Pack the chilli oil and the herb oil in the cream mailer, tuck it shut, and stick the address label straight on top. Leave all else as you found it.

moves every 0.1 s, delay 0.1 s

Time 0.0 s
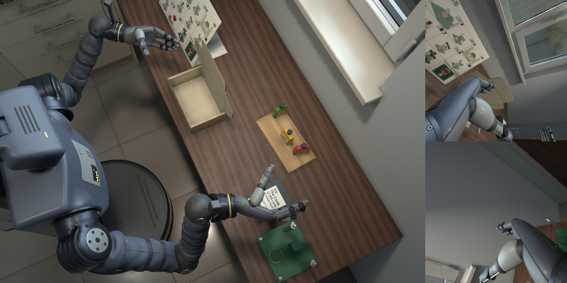C571 R544721297574493567568513427096t515488623i521606624m504606625r487607622l472604602e477796257 L458753416564486425425466443096t515512623i521394624m504394625r487393622l472396602e364810402

hold
R500498500 L500498500
R500492500e500492500 L500492500e500492500
R500483500e499483500 L500484500e500483499
R499477499e500478500 L499477500e500478500
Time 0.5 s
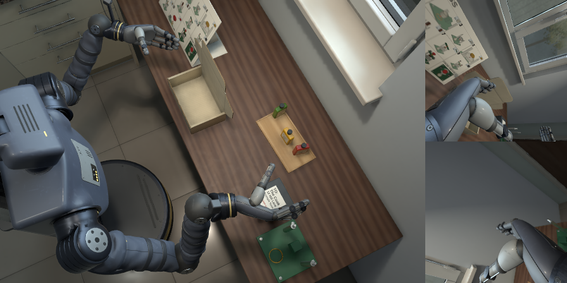C571 R544718298574493567568513428096t515488623i521606624m504606625r487607622l472604602e477794257 L458750416564486425425466443096t515512623i521394624m504394625r487393622l472396602e364808403

R499474499e504475502 L499473500e501477504
R500476500e503477501 L500476500e501478503
R501479501e501479501 L501479500e500479501
R500480500e500480500 L500480500e500480500
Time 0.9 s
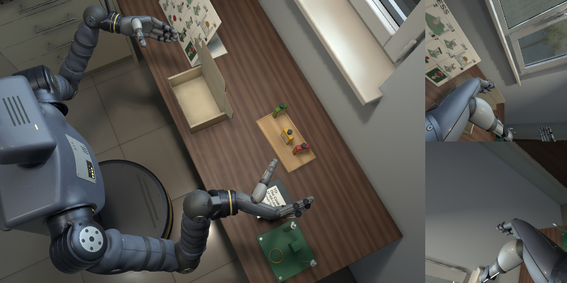C571 R544707297574493567568513427096t515488623i521606624m504606625r487607622l472604602e478784257 L458739416564486425425466443096t515512623i521394624m504394625r487393622l472396602e365799404

R500480500e500480500 L500480500e500480500
R500481500e499481499 L500481500e500480499
R500482500e498481499 L500482500e499480498
R500486500e495484497 L500486500e498482494
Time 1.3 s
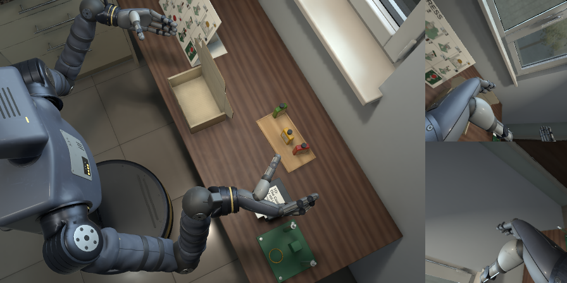C571 R544699298574493567568513427096t515488623i521606624m504606625r487607622l472604602e478775257 L458730416564486425425466443096t515512623i521394624m504394625r487393622l472396602e365790404

R500493499e496491498 L500493500e499490495
L500498499
R500500500 L500500500
hold
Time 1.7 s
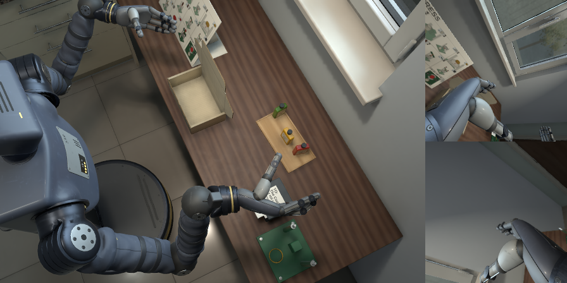C571 R544696297574493567568513427096t515488623i521606624m504606625r487607622l472604602e476771257 L458728416564486425425466443096t515512623i521394624m504394625r487393622l472396602e364785402

hold
hold
B500500507
B500500521
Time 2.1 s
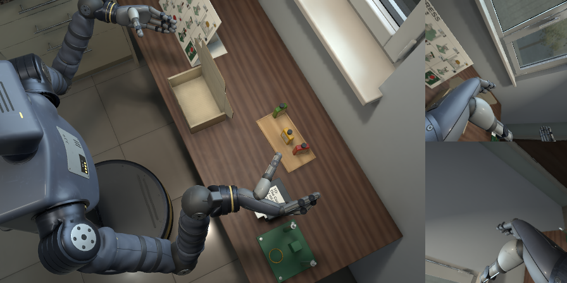C571 R544696298574493567568513428096t515488623i521606624m504606625r487607622l472604602e477771257 L458728416564486425425466443096t515512623i521394624m504394625r487393622l472396602e364785402

R500499501 B500500539
R499499503 L498500501 B500500554
B500500562
L499500501 B500500565
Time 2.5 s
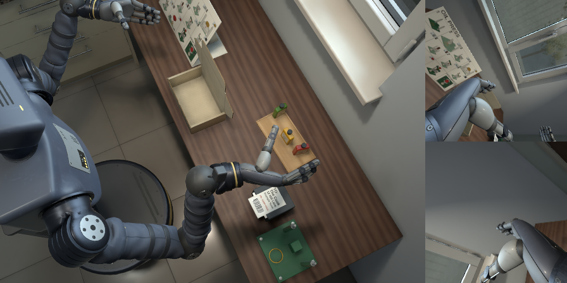C571 R544696319564493576576513437096t515488623i521606624m504606625r487607622l472604602e482771267 L443728425574486434433466434096t515512623i521394624m504394625r487393622l472396602e354785400

B500500563
B500500556
B500500544
B500500529
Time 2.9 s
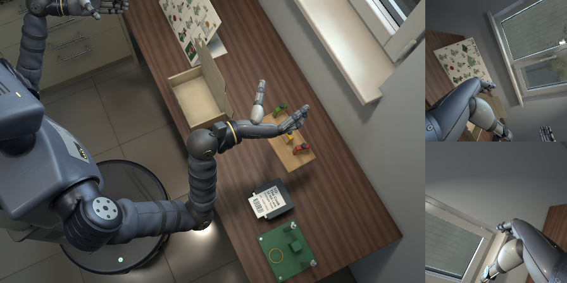C571 R539696348549493587587513452096t515488623i521606624m504606625r487607622l472604602e487771287 L420728434584486448447466423096t515512623i521394624m504394625r487393622l472396602e337785393

L501499499 B500500512
R501500497 L502499498
hold
hold
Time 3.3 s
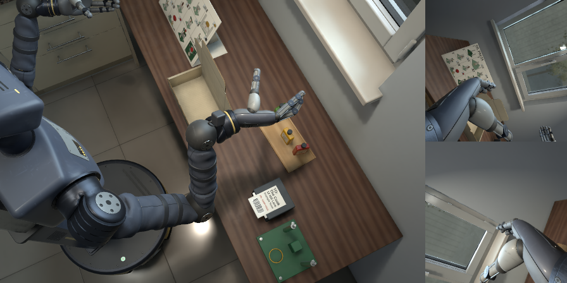C571 R538696353546493588588513455096t515488623i521606624m504606625r487607622l472604602e488771293 L416728435586486451450466421096t515512623i521394624m504394625r487393622l472396602e333785391

hold
hold
R502508502495496493500t500508501i500492501m500492500r500492500l500494503 L506503502502502501500t500492501i500508501m500508500r500509500l500506503
R504517504489493486500t500512501i500488501m500488500r500488500l500491505 L513507503504504502500t500489501i500512501m500512500r500512500l500509505
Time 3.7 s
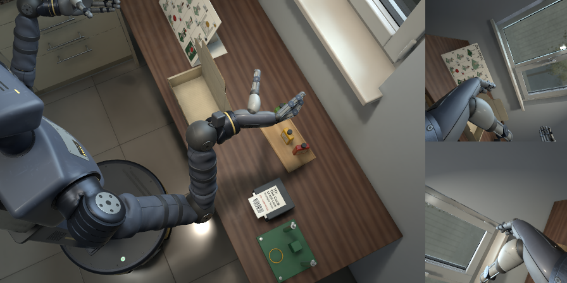C571 R538696353545493589589512456096t515488623i521605624m504606625r487606622l472604602e488771292 L417728435586486451449466421096t515512623i521395624m504394625r487393622l472396602e333785391

R506523506485491481500t500512501i500487501m500488500r500488500 L516508503505504502500t500487501i500513501m500512500r500512500
R506525507483489479500t500512500i500489500m500488500r500488500l501494503e499500441 L516508504506504502500t500488500i500511500m500512500r500512500l501506503
R506526508482488478500t500508500i500495500m500493500r500494500l501493503e503491439 L517510505507505503500t500488500i500511500m500512500r500512500l501509503
R506526508482487477500t500508500i500497500m500498500r500494500l501493502 L519511506507505503500t500488500i500510500m500512500r500512500l501510502
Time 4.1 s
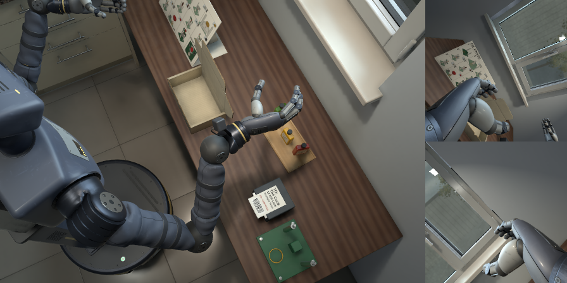C571 R540707357531504595592476471070t515504624i521588626m504590625r488590622l472594607e487774272 L423732437583493444445471422070t515495624i521412626m504410625r488411622l472406607e336784395

R505526508482487477500t500503500i500498500m500497500r500497500l500498501 L521512506507505503500t500494500i500506500r500507500l500509501
R505526509482488477500t500506500i500497500m500498500r500496500l500497500 L521512506507506504500t500492500m500501500r500505500l499505499
R505525509482488477500t501516499i500492500m500494500 L520512506508506504500t500499500i500503500m500503500r500503500l499497499
R505525510482488478500t500502500i500499500m500499500l500497500 L520511506508505504500t500497500i500504500m500504500r500503500l499501499
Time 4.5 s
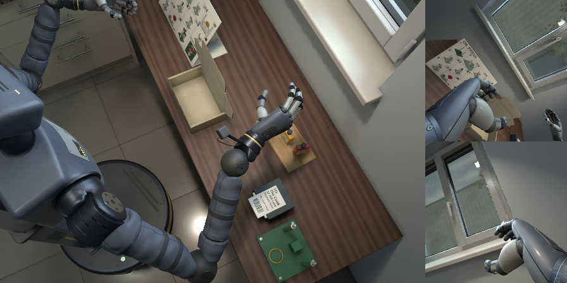C571 R542719361518522596580440499060t515511624i521585626m504587625r488585622l473588609e490765250 L432737439577504436439477424051t515485624i521420626m504419625r488420622l473419610e340782401

R505526510482488478500t500496500i500500499m500498500 L521511506508504504500t500494499i500504499m500503499l500504500
R505526510482488477500i500502500 L521511506508504504500t501482497i500509499m500505499
R505526510482488477500t500496500 L521511505509504505500t500498500i500502500m500501500l500502500
R504527510482489478500 L521511505509504505500t500505501i500498501
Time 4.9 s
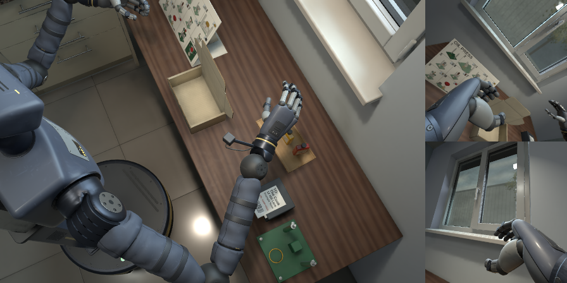C571 R544732365512543589553421531058t515511624i521584625m504584625r488585622l473586609e497748241 L441743442572516432435482426034t516474623i521427625m504424625r488423622l472421610e345779408

R504528510481489478500 L521511506509504505500i500496500
R504528511481489478500 L521511506510503506500i500498500
R505529511481489478500 L521511505510503506500
R503531512480489478500 L520511504510502506500
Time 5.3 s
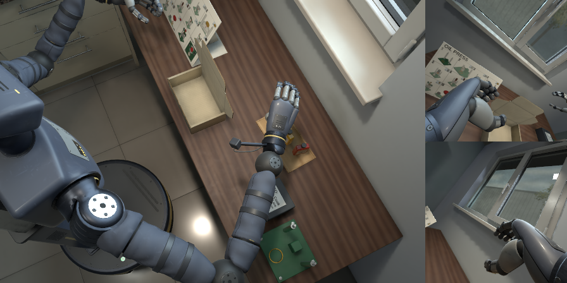C571 R546745369516562576518422560058t515510624i521584626m504584625r488585622l473586609e505731243 L451749444566532432432487428044t515482624i521424625m504424625r488423622l472421610e351775414

R503532512480490478500 L520511504511502507500
R503533512480490478500 L521510505511502507500
R502534512480490478500e510481527 L521510505511502507500
R503534513480490478500 L521511504512501507500
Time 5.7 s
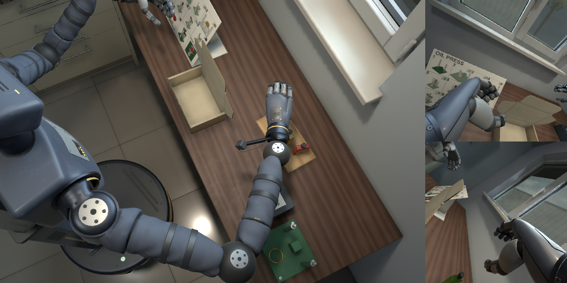C571 R548759374529575559483443581058t515510624i521584626m504584625r488585622l473586609e511719253 L460754446559549436430492429044t515482625i521423625m504424625r488423622l472421610e357771419

R503536513480490478500 L521511504512501507500
R504536513480490477500 L520511504511501507500
R504539513481490478500 L518509503510501506500
R505539512483491480500 L515507502508501504500
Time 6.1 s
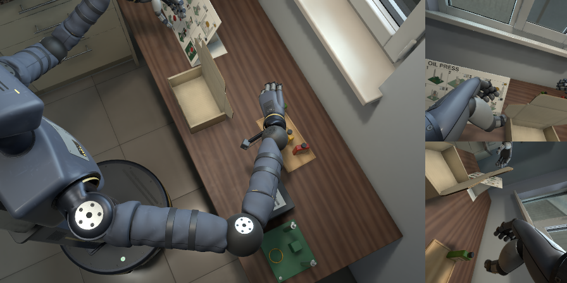C571 R551775379548577542456480588058t515510624i521584626m504584625r488585622l473586609e515711268 L469760448551566445429497430044t515482625i521424625m504424625r488423622l472421610e364767422

R505534508488495487500 L513506502507501504500
R505526505495498495500 L511506502507501504500
R503515502 L507503501
R501505500500500500500
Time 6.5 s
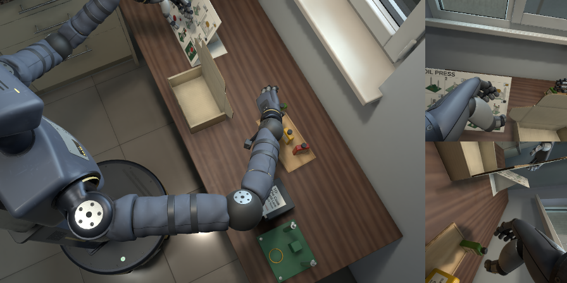C571 R553789382557575534448500586058t515510624i521584626m504584625r488585622l473586609e515711281 L474763450546574451428500431044t515482625i521424625m504424625r488423622l472421610e369765424

hold
hold
hold
hold
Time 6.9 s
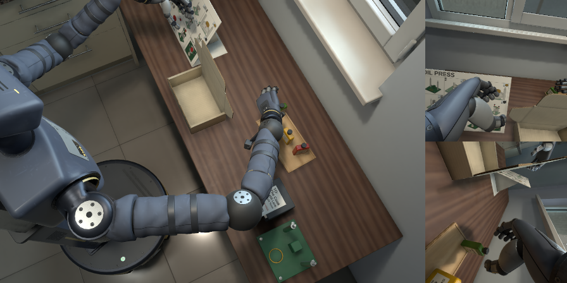C571 R553789382557574534448500586058t515510624i521584626m504584625r488585622l473586609e515712282 L474763450547574452428500431044t515482625i521424625m504424625r488423622l472421610e370765424

R502506500t500508500i500492500m500491500r500492500l500491500
R504513502t500512500i500489500m500488500r500488500l500488500
R504517503t500512500i500489500m500488500r500488500l500488500
R505518503t500510500i500487500m500488500r500488500l500488500
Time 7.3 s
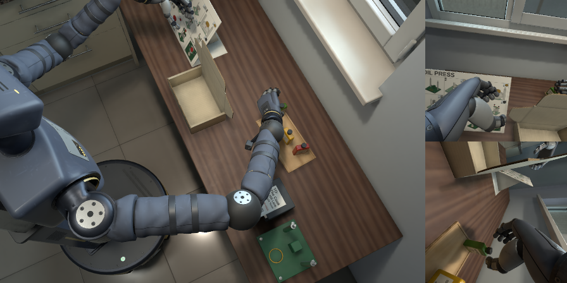C571 R554793383557574534449500586041t515519625i521575626m504574625r488575622l473576609e515715282 L474763449547574452428500431044t515482625i521424625m504424625r488423622l472421610e370765424

R505518503t500510500i500487500m500488500r500488500l500488500
R505517502t500510500i500493500m500494500r500494500l500495500
R504515502t500504500i500495500m500495500r500495500l500496500
R503513502t500504500
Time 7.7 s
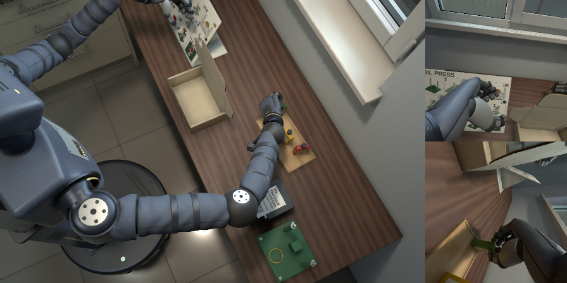C571 R557801384557574534449500586017t515530625i521563626m504563626r488564622l472565609e514724285 L474763449547574452428500431044t515482625i521424625m504424625r488423622l472421610e370765424

R502509501t500503499i500496499m500498499r500493500l500493500
R501506501t501509497i500494498m500498499
Rt502509497
R501503500i500496498m500498499r500498499
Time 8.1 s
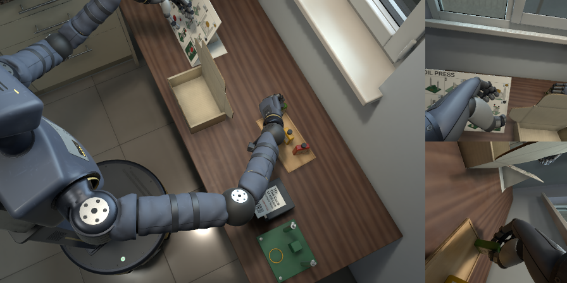C571 R557803384557574535449500586015t514530624i521560625m504561625r487558622l472558609e513728286 L474763449547574452428500431044t515482625i521424625m504424625r488423622l472421610e370765424

Rt502510497r500498499
Ri500495498
Rt502512496i499494498m500497499
Rt502513496i499493498
R500500499
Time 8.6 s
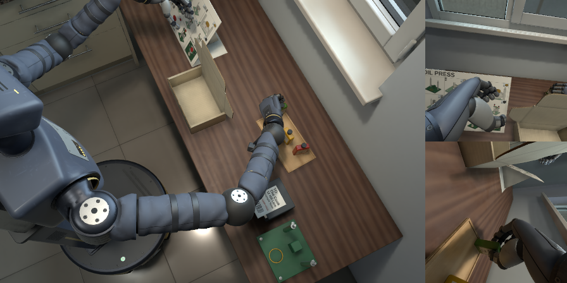C571 R557803384558574535448500586015t515531624i521561625m504561625r487558622l472558609e513728286 L474763449547574452428500431044t515482625i521424625m504424625r488423622l472421610e370765424

R500486499
R499469500
R494454498502502502500
R486449494504504506500
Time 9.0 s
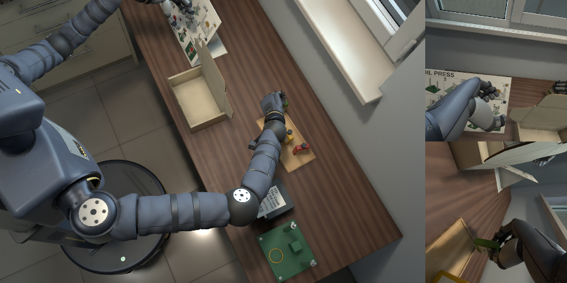C571 R557795384557574535449500586015t516532624i520561625m504561625r487557622l472558609e514722285 L474763450546574452428500431044t515482625i521424625m504424625r488423622l472421610e370765424

R477452489506506510500t500512497r501498499
R469458485509508513500
R464463483510509516500
R461466482511510517500
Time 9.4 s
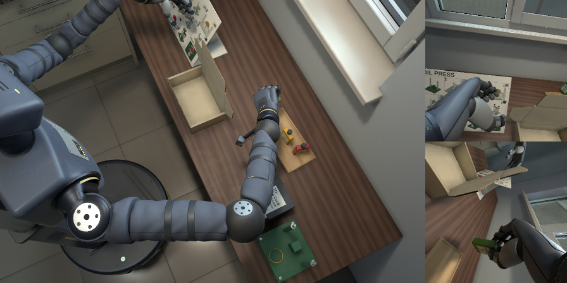C571 R545775379549579538460482590015t516532624i520561625m504561625r488556621l472558609e515704275 L474763450547574451428500431044t515482625i521424625m504424625r488423622l472421610e370765424

R459468482511510517500
R458470482511511518500t500511497r499500500
R457472483512512519500
R455475485512512520500
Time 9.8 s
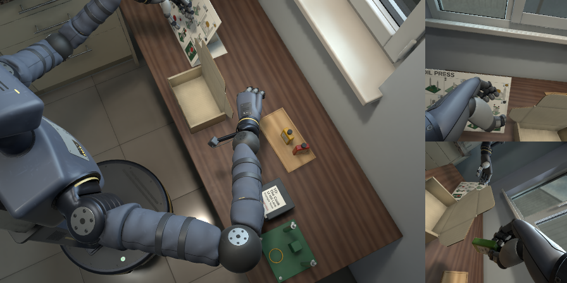C571 R527761371534583545483458589015t516532624i520561625m504561625r487556621l472558609e512695260 L474763449547574451428500431044t515482625i521424625m504424625r488423622l472421610e370765424

R454480490512514522500t499510497i500493498
R454485496511515525500e498519485
R456494504509515526500e504523497
R460503510507516526500e508521518
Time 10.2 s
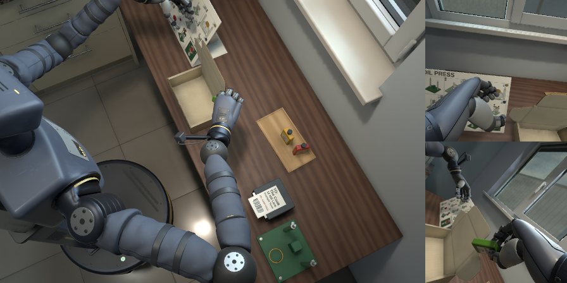C571 R506753368515583554520444580015t515531624i521561625m504561625r487557621l472558609e509698249 L474763449547574452428500431044t515482625i521424625m504424625r488423622l472421610e370765424

R464511518505516526500e512517534
R467518525504516527500e513517547
R470525532503515527500e511521556
R474530535501514526500e507525558
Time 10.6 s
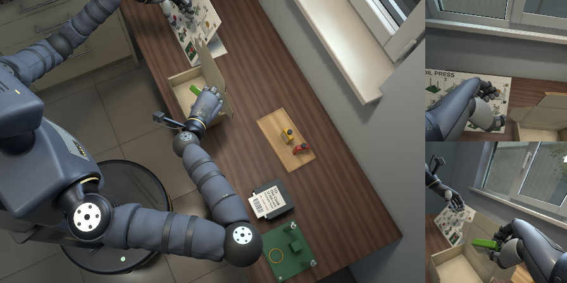C571 R489759377496581559559455566015t515531624i521561625m504561625r487557621l472558609e514706262 L474763450547574452428500431044t515482625i521424625m504424625r488423622l472421610e370765424

R477533536500514525500e501529555
R478533536501514525500e496532550
R480532534501513524500e492532543
R483532531500511521500e490531535
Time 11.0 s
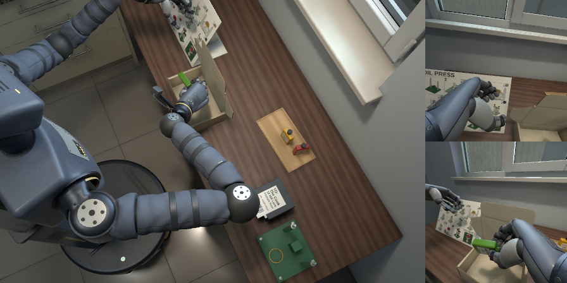C571 R478774394478575563584483551015t515531624i521561625m504561625r487557621l472558609e515719287 L474763450547574452428500431044t515482625i521424625m504424625r488423622l472421610e370765424

R493527524500508515500e491524523
R502520515500505508500e494517511
R504510506501502503500e497508504
R501503501
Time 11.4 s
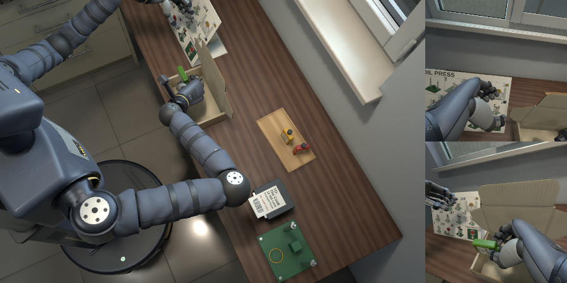C571 R476784403471570565591500541015t515531624i521561625m504561625r487557621l472558609e511729297 L474763450546574452428500431044t515482625i521424625m504424625r488423622l472421610e370765424

hold
hold
R507511498
R513523497
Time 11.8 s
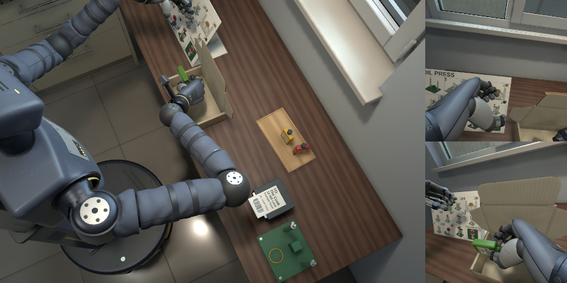C571 R476785403470569566591500541015t515531624i521561625m504561625r487557621l472558609e511730298 L474763450547574452428500431044t515482625i521424625m504424625r488423622l472421610e370765424

R512533497e496517496
R508538499e493525496
R504537500e490532494
R502532500
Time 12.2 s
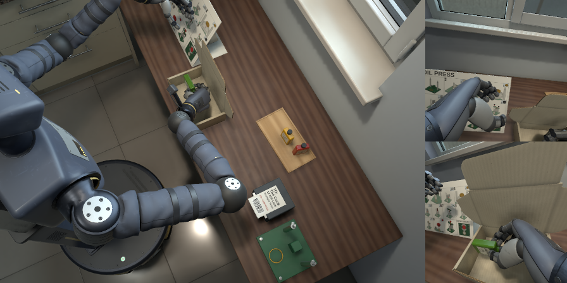C571 R481800402470569566591500541015t515531624i521561625m504561625r487557621l472558609e509738295 L474763450547574452428500431044t515482625i521424625m504424625r488423622l472421610e370765424

R501521499
R500511499
R500505500
hold
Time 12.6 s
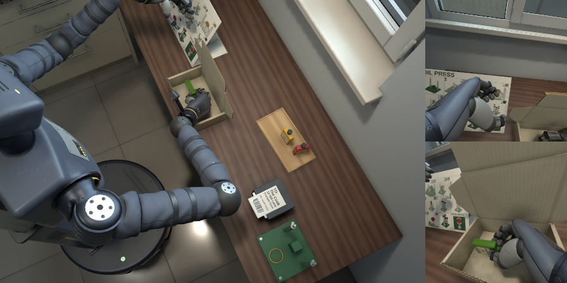C571 R481808402470569566591500541015t515531624i521561625m504561625r487557621l472558609e506746294 L474763449547574452428500431044t515482625i521424625m504424625r488423622l472421610e370765424

hold
hold
R500501500t500505499i500497499m500498499
R500502500t499500500i500499500m500499500
R500502500t500499500i500502500m500501500r500502500l500502500
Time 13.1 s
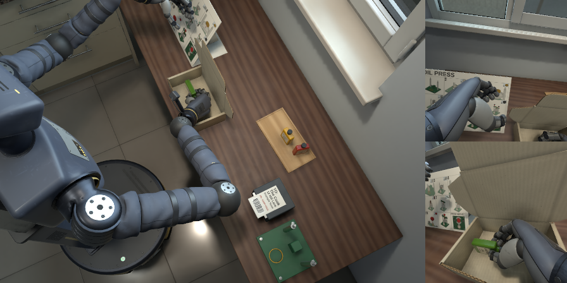C571 R481809402470569566591500541015t515531624i521561625m504562625r487557621l472558609e506747294 L474763449547574452428500431044t515482625i521424625m504424625r488423622l472421610e370765424

Rt500498500i500503500m500503500r500503500l500503500
Rt500497500i500504500m500504500r500504500l500505500
R500497500t500492500i500508500m500509500r500512500l501508500
R500482500t500485500i500516500m500516500r500518500l498520500
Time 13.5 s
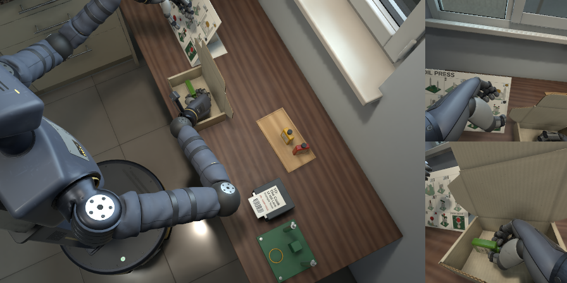C571 R481809402470569566591500541022t515528624i521565625m504565625r487561621l472562609e506747294 L474763449547574452428500431044t515482625i521424625m504424625r488423622l472421610e370765424

R500464499500501500500t500484500i500517500m500517500r500521500l500521500e510478499
R501454494501504499500l500516500e512473496
R502452487503508497500l501508499e509481491
R504462475507516494500r501502500
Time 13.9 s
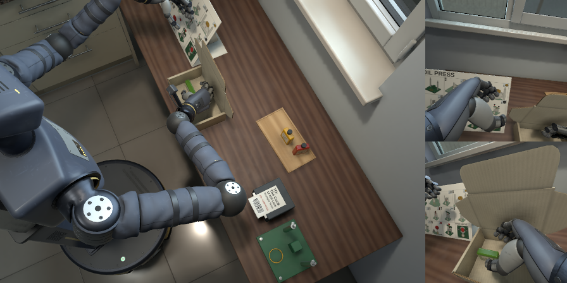C571 R482793401474569568593498537056t514511624i521583625m504583625r487583621l472585610e509739293 L474763450547574452428500431044t515482625i521424625m504424625r488423622l472421610e370765424

R507475464510523492500e493526480
R508487458512527491500e485542478
R509494457513528491500e476551479
R515498459512530492500e471551479
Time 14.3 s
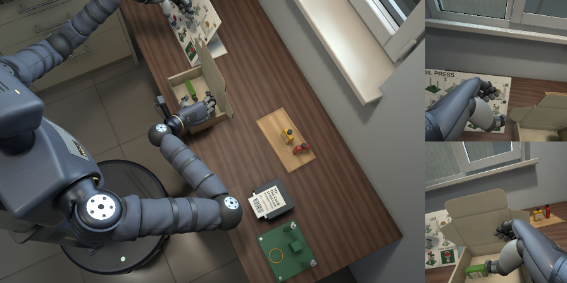C571 R486783385508559580599483502058t514510624i521583625m504584625r488584621l472587609e507747285 L474763449547574452428500431044t515482625i521424625m504424625r488423622l472421610e370765424

R522500460509531495500e468546480
R531500464506531498500e470538481
R539500468503530502500e472531485
R545499473501527505500e475525490
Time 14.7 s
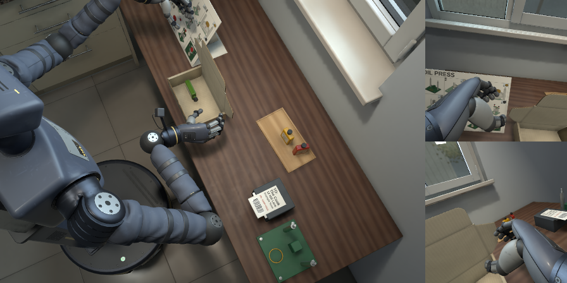C571 R499781369547549574588480457058t514510624i521583625m504584625r488584621l472587609e495766276 L474763449547574452428500431044t515482625i521424625m504424625r488423622l472421610e370765424

R548499478499525508500e478521497
R551498482498523510500e480519506
R553498485497521512500e481516514
R553498487496520513500e484512524
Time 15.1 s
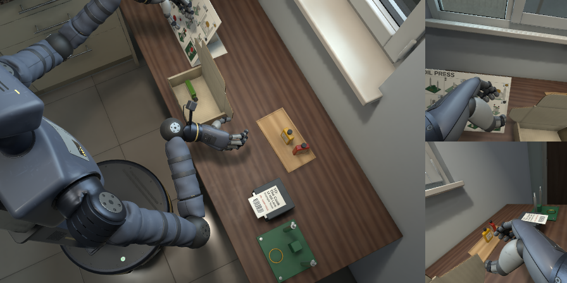C571 R521780359563557553569489429058t514510624i521583625m504584625r488584621l472587609e485776275 L474763449547574452428500431044t515482625i521424625m504424625r488423622l472421610e370765424

R554498488496519514500e493503530
R555499490496518514500
R555499491496517514500
R556499491496517514500
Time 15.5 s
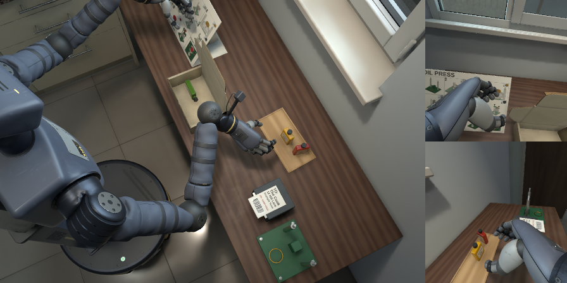C571 R545780353561573531548497412058t514510624i521583625m504584625r488584621l472587609e483777286 L474763450547574452428500431044t515482625i521424625m504424625r488423622l472421610e370765424

R555500491496517514500
R551502491496516513500
R544506493497513511500
R530513496498508507500
